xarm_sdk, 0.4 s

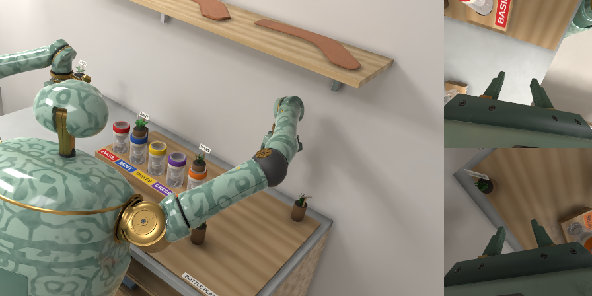R 599 -405 173, -1 1 -100, -86 51 1, 55. L 472 306 182, 0 0 -100, -98 19 0, 54. Base. Camera -562 -595 929, 81 26 -52, 39 -91 15
right.set_servo_cartesian([598.9, -404.8, 173.2, 179.5, 0.2, -120.6])
right.set_gripper_position(425)
left.set_servo_cartesian([472.1, 305.6, 181.6, -179.9, 0.1, -101.0])
left.set_gripper_position(419)
base.move(0.0, 0.0, 0.0)

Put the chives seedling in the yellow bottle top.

right.set_servo_cartesian([608.8, -502.2, 153.3, 180.1, -0.2, -142.7])
left.set_servo_cartesian([472.3, 305.8, 181.4, -179.9, 0.1, -101.0])
base.move(-0.1, -0.1, 0.0)
